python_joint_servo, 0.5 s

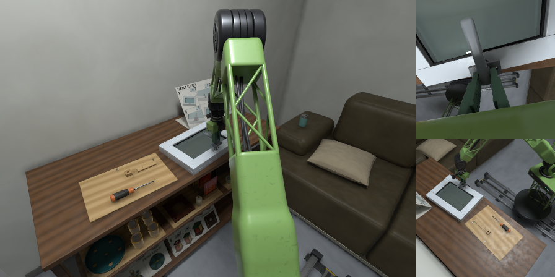R joints 19 42 99 0 40 -41, 837 -268 96, 0 0 -100, 37 -93 0, 19. Torso joints 598. Camera 20 157 738, 75 -35 -56, -42 -91 0
arm.servo_j([0.334, 0.727, 1.724, 0.005, 0.693, -0.715])
arm.gripper.move(0.019)
torso.move(0.598)

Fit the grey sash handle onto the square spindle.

arm.servo_j([0.333, 0.738, 1.730, 0.006, 0.676, -0.716])
arm.gripper.move(0.000)
